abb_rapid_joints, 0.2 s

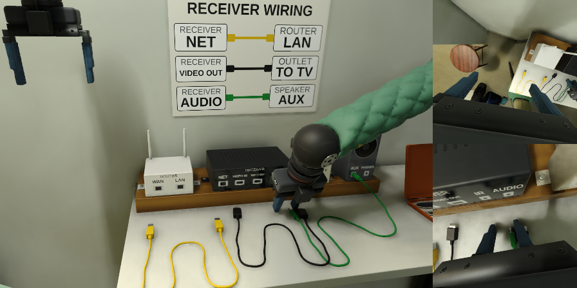R joints 112 26 -113 128 -108 72 -76, 627 20 818, 42 1 -91, 1 -100 0, 38. L joints 146 63 -126 99 115 -101 31, 684 496 1129, 0 0 -100, 0 -100 0, 110. Torso joints 469. Camera 62 329 1213, 91 -21 -36, -23 -97 1
T_ROB_R: MoveAbsJ [112.0,26.3,-113.2,127.5,-108.3,72.2,-76.0], vmax, fine, tool0;
T_ROB_R: g_MoveTo 37.7;
T_ROB_L: MoveAbsJ [146.0,63.3,-126.4,99.4,114.5,-101.3,30.9], vmax, fine, tool0;
T_ROB_L: g_MoveTo 110.0;
Set_torso [469.3];

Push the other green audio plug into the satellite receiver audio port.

T_ROB_R: MoveAbsJ [112.2,27.2,-113.4,128.0,-108.4,72.1,-76.5], vmax, fine, tool0;
